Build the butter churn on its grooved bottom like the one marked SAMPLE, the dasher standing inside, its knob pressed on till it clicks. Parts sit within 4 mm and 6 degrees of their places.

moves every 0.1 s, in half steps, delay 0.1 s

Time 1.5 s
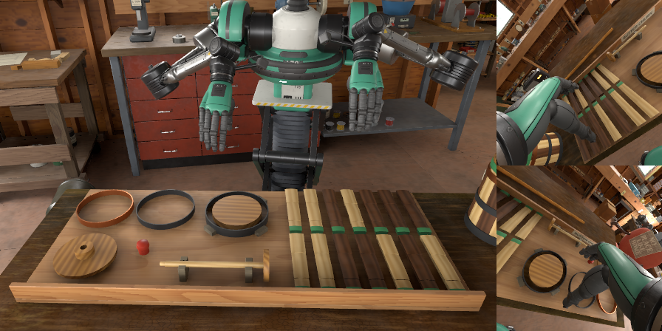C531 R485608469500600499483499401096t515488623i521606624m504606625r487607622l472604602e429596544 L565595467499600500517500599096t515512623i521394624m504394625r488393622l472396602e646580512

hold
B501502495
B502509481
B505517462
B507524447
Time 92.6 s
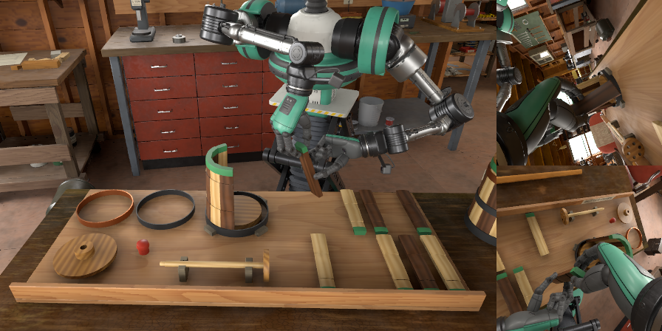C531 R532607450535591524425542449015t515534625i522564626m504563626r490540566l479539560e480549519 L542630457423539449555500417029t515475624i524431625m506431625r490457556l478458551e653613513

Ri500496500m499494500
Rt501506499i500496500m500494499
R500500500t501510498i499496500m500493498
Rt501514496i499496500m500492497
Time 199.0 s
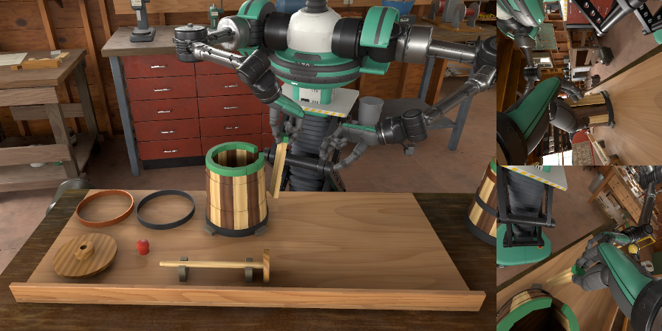C531 R522612472487599494590515541009t515536625i521561627m503559628r490540566l478539560e459562528 L555627465433567468554515417041t515481625i523426625m507426625r490460566l478462559e665568499

R505506503497498510500 L505512480537452469500
R505504503 L503510479536454470500
R502500501499500502500 L504512477536454470500
R500500500 L504512477536452470500
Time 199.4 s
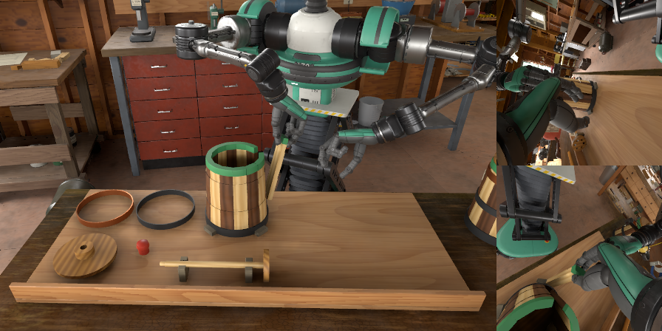C531 R523613472482598492589519541009t515536625i521561627m503559628r490540566l478539560e459561528 L557631460460587471581518444041t515481625i523426625m507426625r490460566l479462559e664568497

L504512474539452470500
L503514476539452470500
L505514475536454470500
L504512477533456473500
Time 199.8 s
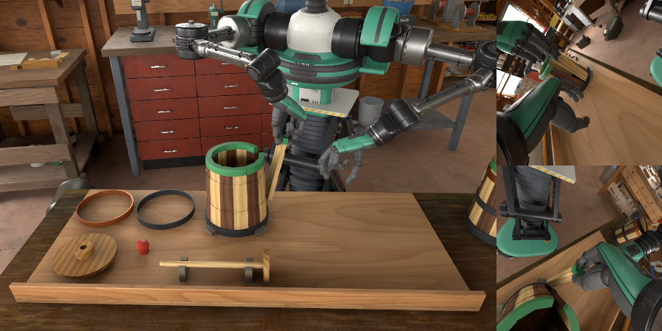C531 R523613472482598492589520541009t515536625i521561627m503559628r490540566l478539560e459561528 L559634456484597485596512474041t515481625i523426625m507426625r490460566l479462559e661570493

L502510480527464479500
L503508488519476484500
L501502494510488492500
hold
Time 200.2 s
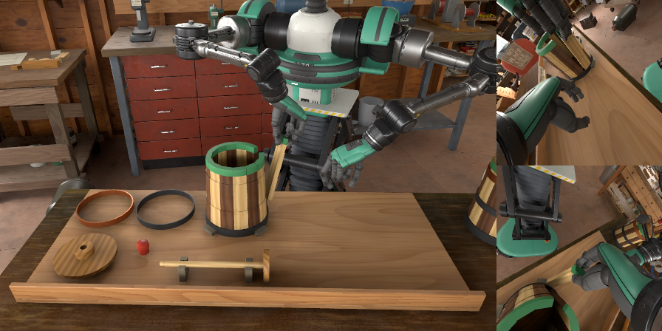C531 R523613472482598492589520541009t515536625i521561627m503559628r490540566l478539560e459561528 L560636453500600500600500497041t515481625i523426625m507426625r490460566l479462559e656572488

L499498502500498500500
hold
hold
R481500496501496498500
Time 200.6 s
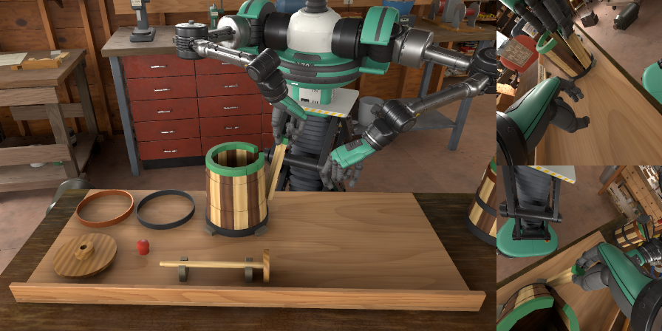C531 R523613472482598492589520541009t515536625i521561627m503559628r490540566l478539560e459561528 L560636453500600500600500497041t515481625i523426625m507426625r490460566l479462559e656572488

R467500489503494495500
R465500488503494495500 L500500500
R478502494
R490504497498498499500
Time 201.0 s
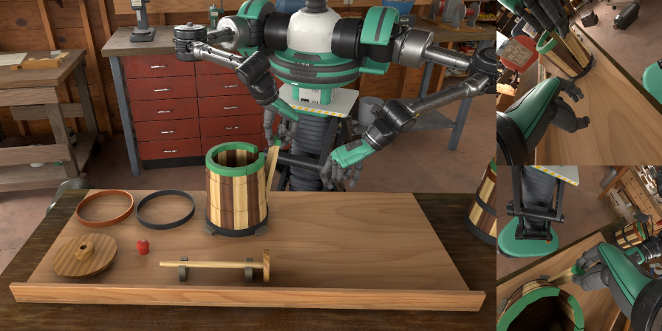C531 R517613470485599493588516545009t515536625i521561627m503559628r490540566l478539560e458563528 L560636453500600500600500497041t515481625i523426625m507426625r490460566l479462559e657572488

R498506499
R502506501
R502508501
R503508502
